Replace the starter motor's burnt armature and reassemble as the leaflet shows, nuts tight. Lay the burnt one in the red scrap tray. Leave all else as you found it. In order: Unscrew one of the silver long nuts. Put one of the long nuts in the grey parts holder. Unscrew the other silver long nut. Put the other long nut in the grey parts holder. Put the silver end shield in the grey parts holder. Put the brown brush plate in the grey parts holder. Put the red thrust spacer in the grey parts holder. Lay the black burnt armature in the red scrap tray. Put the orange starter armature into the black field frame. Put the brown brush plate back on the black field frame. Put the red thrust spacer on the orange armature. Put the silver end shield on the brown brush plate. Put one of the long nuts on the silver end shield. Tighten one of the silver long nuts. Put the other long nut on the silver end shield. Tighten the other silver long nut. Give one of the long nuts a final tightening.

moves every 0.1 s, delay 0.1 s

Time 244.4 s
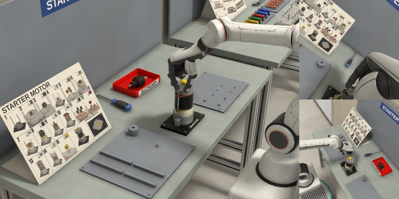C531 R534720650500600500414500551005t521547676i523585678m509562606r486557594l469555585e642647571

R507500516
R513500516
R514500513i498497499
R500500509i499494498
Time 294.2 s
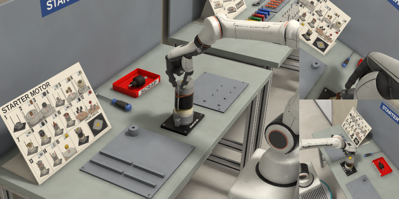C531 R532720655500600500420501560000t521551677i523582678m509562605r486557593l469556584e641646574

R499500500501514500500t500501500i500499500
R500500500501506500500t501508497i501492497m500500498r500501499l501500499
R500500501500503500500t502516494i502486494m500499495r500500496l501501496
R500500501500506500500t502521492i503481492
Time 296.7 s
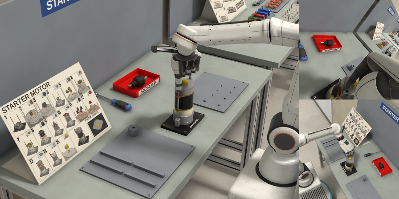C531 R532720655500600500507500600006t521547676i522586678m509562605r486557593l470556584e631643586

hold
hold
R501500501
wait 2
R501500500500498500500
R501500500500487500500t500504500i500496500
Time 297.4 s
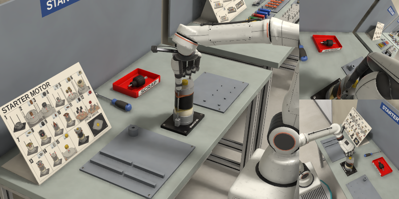C531 R532721655500600500506500600006t521547676i522586678m509562605r486557593l470556585e631643586

R501499501500478500500
R502498501500485500500t500504500i500495500
R501499500500497501500t500504500i500495500
R500500500500503501500t500504500i500495500
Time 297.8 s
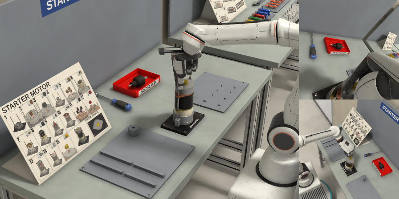C531 R532720655501600500485500599000t521551676i523581678m509562605r486557593l470556585e636644583

R500500500500507500500t500504500i500499500
R500500500500517500500t501505498i501493497m500500499r500500499l501500499
R500500500500528500500t502513495i503486494m500500496r500500496l501500496
R501500501500533500500t503519493i504479492m500499495
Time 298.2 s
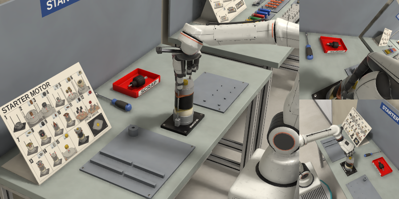C531 R532720655500600500505500600000t521553676i523580678m509562605r486557593l470556584e630643586

R500500500500534499500i503481493m500500495r500500496l501501496
R500500500500533499500m500500495r499500496l501501496
R500500500499531499500t503514495i502487495m500500497r500500497l501500498
R500500500499519499500t501505499i501495499m500499501r500500501l500499501
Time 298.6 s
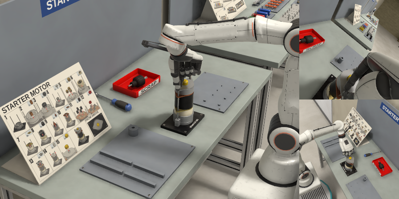C531 R532720655499600501548500588000t520553676i523578678m509562599r486557588l470557579e618643590

R500500500499507499500t501499500i501500500m500500503
Rt501498500i500501500m500500503l500500502
Rt501498500i500501499r500500501
Rt501498500i500502499
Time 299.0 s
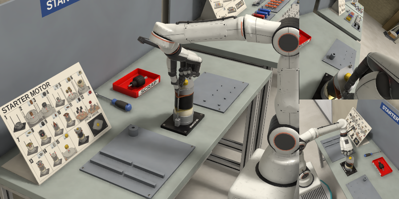C531 R532720655500600500563500578000t520551676i524581678m509562601r486557589l470556581e612643592

R501500500t500497500i500503500
Ri500503500
Rr500500501l500500501
Rt501499500i499502500m500500502r500500502l500500502
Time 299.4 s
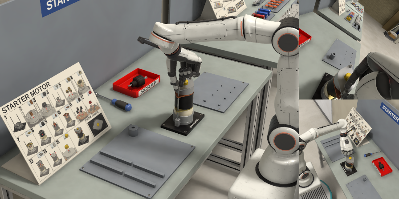C531 R532721655500600500563500578003t520548676i524583678m509562601r487557590l470556581e612643592

Ri499502500m500500503r500500503l500500503
Rm500500503
Ri499501500r499500502
Rt500499501m500500501
Rl500499501
R501499500500496500500
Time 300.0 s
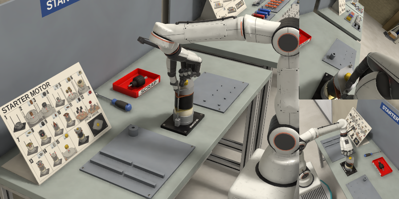C531 R532721655500600500563500578005t521547677i522585678m509561605r486557593l470556584e612643592

R501498501500478500500
R501497501500459500500l501500500
R502497499500451501500
R501498499500450501500
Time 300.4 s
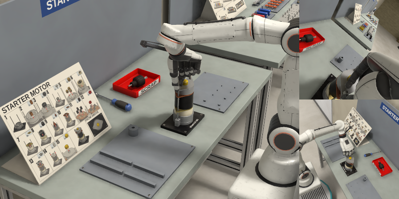C531 R532720655501600499525501597005t521547677i522586678m509561605r486557593l470555585e627643587

R501498500501456502500
R501499500501462502500
R501499500500466502500
R501498501500470502500
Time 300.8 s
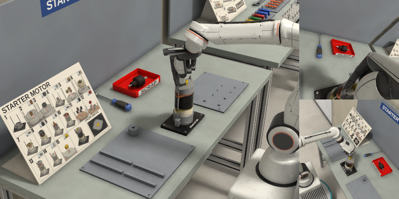C531 R532721655502600499461501592006t521547677i522586678m509561605r486557593l470555585e640645579

R501498501500474502500
R501499501500476502500
R501499501500477502500
R501499501500477501500
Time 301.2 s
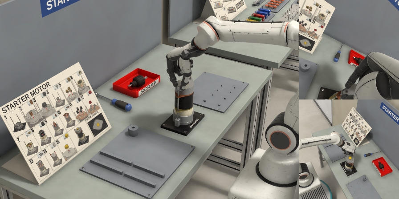C531 R532720655501600500428501569005t521547677i522586678m509561605r486557593l470555585e641646574

R501500501500477501500
R500500501499477501500
R500500501499476501500
R500500501499475501500t500507500i500497501
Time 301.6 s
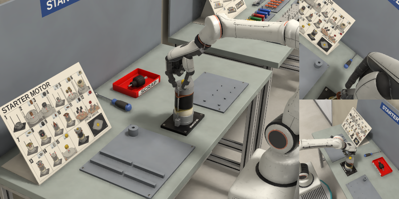C531 R532720655501600501408501539005t521547677i522586678m509561605r486557593l470555585e636645575

R501500501499473501500
R500501501499471500500t500507499i500495500
R500501501499473500500t501506500i501493500
R500500500498485500500t500501500
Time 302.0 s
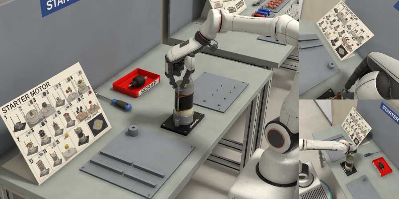C531 R532720655500600501400500498000t521553677i522582679m509561605r486557593l470555585e628643581

R500500500498497500500t501504499i501496499
R500501500499503500500t501512495i502489495m500500497r500501497l500501497
R501500500500507500500t502520493i503483493m500500495r500500496l501500496
R501499500500516500500t502521492i503481492r500500496l501501496
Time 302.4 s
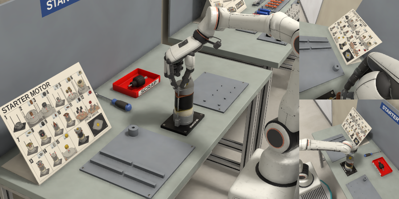C531 R532721655500600500400500493000t521553677i523580678m509562603r486557592l470556583e627643582

R501499500500526500500t502521493m500500495r500500496l501501496
R501499500501528500500m500500496r500501496l501501496
R501499500501526500500t504520493m500500496r500501496
R501499500501525500500m500500496r500501496l500501497
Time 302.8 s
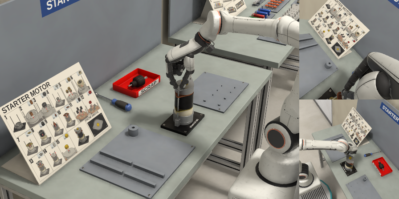C531 R532721655501600499404501529000t519554676i523579678m509562597r486557586l470557578e635645575

R500498500501524500500
R500498500501523501500t505520493m500500496r500501496l500501497
R500498500501520501500t503513496i502488496m500500498r500500498
R500498500501511500500t501503499i500497499m500500501r500500501l500500501
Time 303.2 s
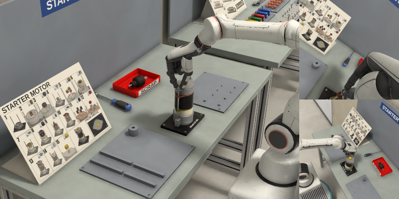C531 R532721655500600499421500561000t519554676i523579678m509562593r486558582l469558575e641646574

Rt501500500i500501500
Rt501499500i500502500m500500502r500500502
Rt501499500i500502500
Rt501498500i500502500
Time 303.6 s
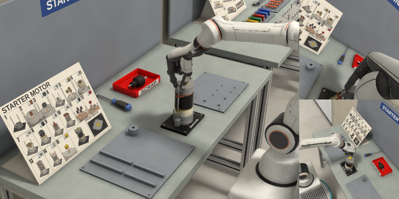C531 R532720655500600500425500566000t519552677i523581678m509562595r486558584l469558576e641646574

Rt501495500i499505500m500500503r500500503l501499502
Rt502495500m500498505l501498504
Rt501497500i499503500m500500507l501498505
Rt501499500m500499505r500500503l500499505
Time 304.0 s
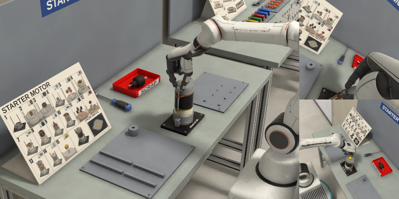C531 R532720655500600500425500566005t520547677i522586678m509561599r486557587l470556579e641646574

Rl501499503
Rm499500503r500500503l500500503
Rr499500503
hold
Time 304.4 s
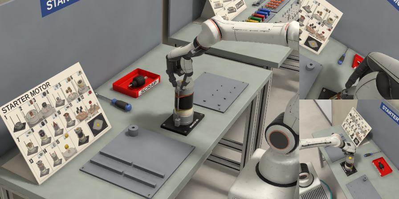C531 R532721655500600500425500566006t521547677i522586678m509561604r486557590l470555583e641646574

Rm500501501r500500503
R501497500t500496500i499504500
R501488500500499500500t500491500i499509500
R500477501500498500500t500486500i499514500
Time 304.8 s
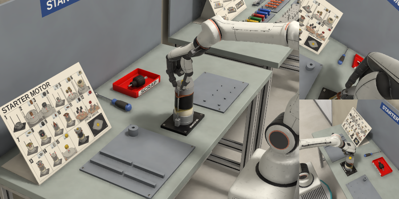C531 R532720655500600500425500566009t521545677i522588678m509562606r486557593l469556584e641646574

R500466501500496500500t501488500i500513500
R502459503500493500500
R508457511500492500500t500497500
R515462521500491499500
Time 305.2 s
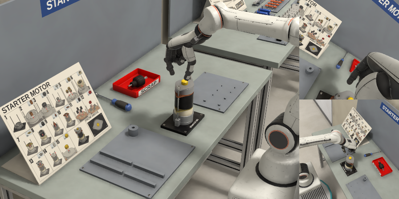C531 R532706655500600500421500561028t522532677i522601678m509562606r486557593l469556584e641646573

R522472530499491499500
R525482535499492500500
R526492537499493500500
R524498534500494499500
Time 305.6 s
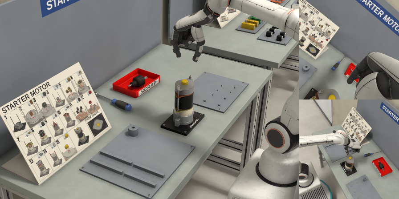C531 R542693669499600500412499548030t521531677i522602678m509562606r486557593l469556584e631644575

R520500527500496499500
R513500517500498499500
R507500508
hold
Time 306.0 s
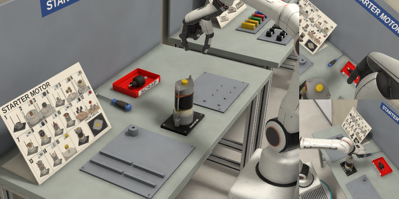C531 R549692679500600500410500543030t521531677i522602678m509562606r486557593l469556584e627643579

hold
R500500500
R500500500500500500500
R499502500500498500500t500506500i499497500
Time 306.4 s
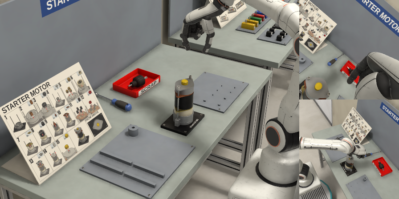C531 R549692679500600500410500543030t521531677i522602678m509562606r486557593l469556584e627643579

R498509499500493500500t500511500i499491500
R497515498500488500500t500513500i500488500
R497517497500485500500t500511500i501488500
R497515497500483500500t500503499i500496499
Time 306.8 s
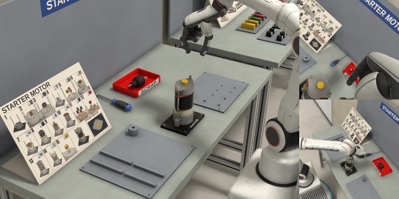C531 R548697679500600500405500531014t521542677i522593678m509562605r486557593l469556584e625643581

R497514498499483500500i500499500
R497513499499484500500t500500499i500499500
R497513498499484501500t501509498i501491498m500500497r500500498l501500498
R497514497499483501500t501516496i502484495m500499495r500500496l501501496
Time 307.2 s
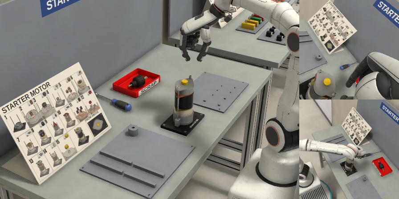C531 R547703678500600501400500505010t521544676i522589678m509562606r486557593l469556584e622643588

R497516498499483500500t500497501i500501500m500499500r499500500l501500500
R497518498499485499500t500493502i499507502m500500503r500500502l500499502
R497523498499489500500t500498501i500502501m500500501r500500501l500499501
R498526497500494500500t499499501i499502501m500500501r500500501l500500501
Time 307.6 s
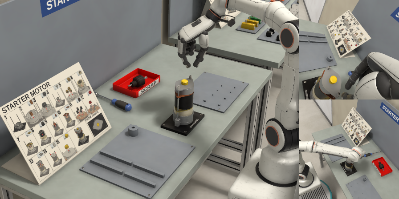C531 R545711677500600500402500481006t522546676i523586677m509562605r486557593l470555584e619643595

R499523498500497500500t500506499i500496499m500500499r500500499l500500499
R500516499t500497501i499505501r500500501l500500501
R501508500i500502501m500500501r500500501
R500501500500501500500t500497501
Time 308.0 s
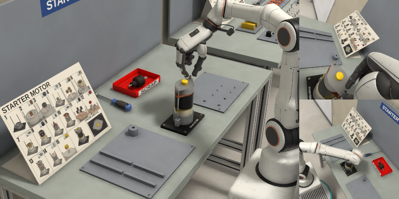C531 R545720676500600500403500477003t522549676i522585677m509562604r486557593l469555584e618643597

hold
hold
hold
R500500499t500502500i500499500
R500501500t500506500i500495500
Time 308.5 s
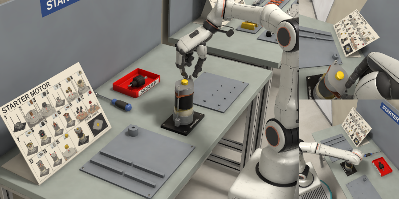C531 R544720676500600500403500477005t522547677i522586678m509561605r486557594l469555584e618643597

hold
R500500500500502500500t499505500i500494500
R501500499500515500500t499500500i501494500
R501500499500529500500i501494500
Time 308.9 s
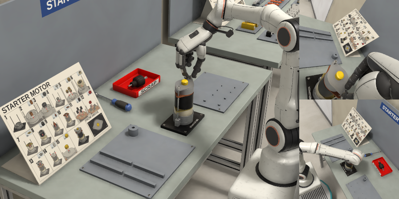C531 R544721677500600499401500487000t521551677i523580679m509561605r486557594l469555584e619643594

R501499499501534500500t500503499i500498499
R501500500501534501500t502511497i501493497m500500498r500500498l501500499
R502500499502531501500t503518494i503486494m500499495r500500496l501501496
R502499499502529500500t504523492i503481492r500500496
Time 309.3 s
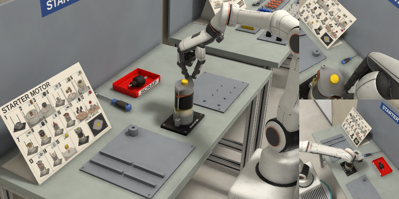C531 R545721676500600499407501536000t520552677i523579678m509561603r486557592l470556583e626643581

R501499499502525500500t503515495i502486495m500500498r500500498l501500498
R500499500501514500500t502503500i500496499m500501502r500500502l500499502
R501498500501504500500t502498501i500501500m500500503r500500503
Rt502497501i500501500m500500503l500500502
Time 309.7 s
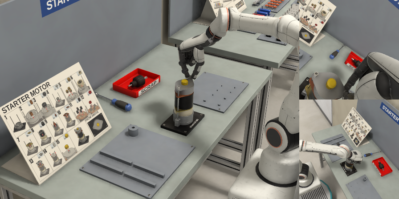C531 R545721676500600499418500557000t518551677i523580678m509561603r486557592l470555583e630644576

Rt502497500i500502500l500500501
R500500500t501497500i500502500
Rt500496500i499505500
Rt501498500r500500501l500500501
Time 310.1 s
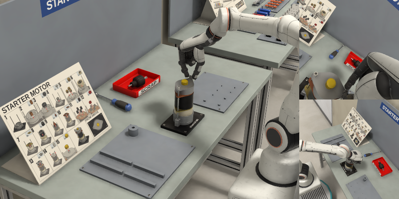C531 R545721676500600500418500557003t520548677i523583678m509561605r486557593l469555584e630644576

Ri499503500m500501501
Rl501500501
hold
hold
R501490500
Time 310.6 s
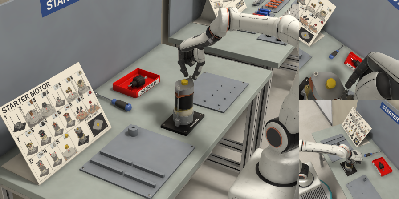C531 R545721676500600500418500557006t521547677i522586678m509562606r486557594l470555585e630644576

R500480498500499500500
R494480490500496500500
R488487481500493500500
R485492475500491500500
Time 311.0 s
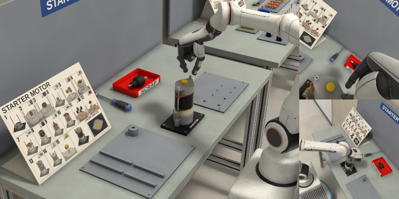C531 R542713672500600500414500552006t521547677i522586678m509562606r486557594l470555585e632644575

R484497471500490500500
R479500464499490500500
R477501462499491500500
R485507475499494500500
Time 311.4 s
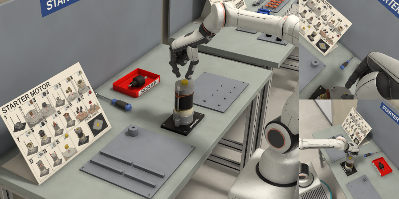C531 R533713657501600501408501539006t521547677i522586678m509562606r486557594l470555585e636645574

R495514492499497501500
R500517500
R501515501
R501510500
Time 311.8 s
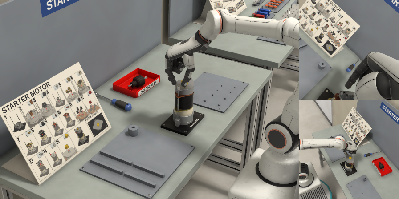C531 R532719655500600500407500536006t521547677i522586678m509562606r486557594l470555585e636645575

hold
hold
hold
R501501500t500506500i501494500
hold
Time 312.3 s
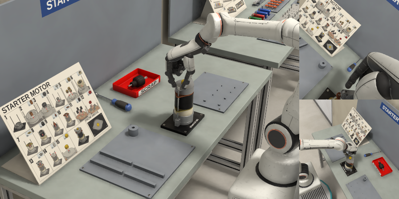C531 R532720655500600500407500536005t521548677i522585679m509562606r486557594l470555585e636645574

Rt500506500i501494500
R500500500500501500500t500506500i500494500
R500500500500509500500t500505498i500495498
R500500500500519500500t501512496i502488496m500500496r500501497l500501497
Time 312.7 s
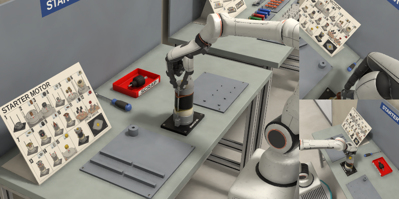C531 R532721655500600499409500542000t521553678i523580679m509562606r486557594l470555585e637645574

R501499500500523500500t502519492i503482492m500499495r500500496l501500496
R500499500501523500500t503520492i503480492r500500496l501501496
R500499500501523500500t504520493i504479492m500500495r499500496l501501496
R501498500501523500500m500500495r499500496l501501496
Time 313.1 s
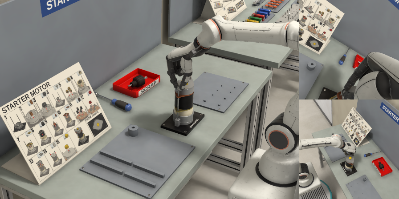C531 R532721655500600499429500571000t519554676i523579678m509561600r486557589l470556580e641646574

R501498500501525499500r500500496
R500498500500528499500t506520493m500500496r500501496l500501497
R500498500501524499500t504512497i501488496m500500498r500501498l500500499
R500498500501513499500t501502499i500498499m500500501r500500501l500500501
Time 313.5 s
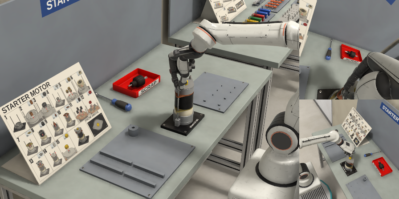C531 R532721655499600500461500592000t518554676i524579678m509562595r486558584l470557576e641645579

Rt501499500i500501500m500500503r500499503
Rt502499500i500501500
Rt502499500i500502500
Rt501498500i500502500
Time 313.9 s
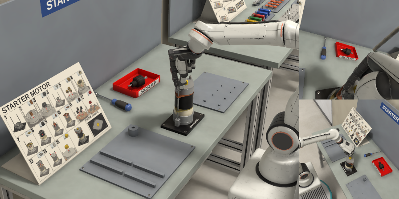C531 R532720655500600500464500593000t518551676i524582679m509562598r486557587l470557578e640645580

Rt502495500i499505500m500500502r499500502l500500502
Rt502495500i498504500m500500503r500500503
Rt502497500r500501505l500500502
Rm500500503r500500503l500500502
Rm499500503r500500503l500500502
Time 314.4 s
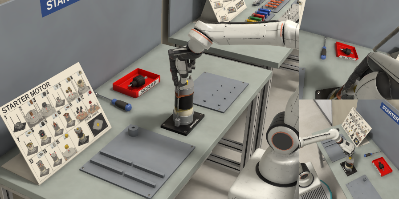C531 R532720655500600500464500593006t520547676i523586679m509562600r486557591l469557580e640645580

Rm499500503r500500502l500500502
Rm500500503l501500502
hold
Rm500500502l501499501
R501496501500499500500t501496500i499504499l500499501
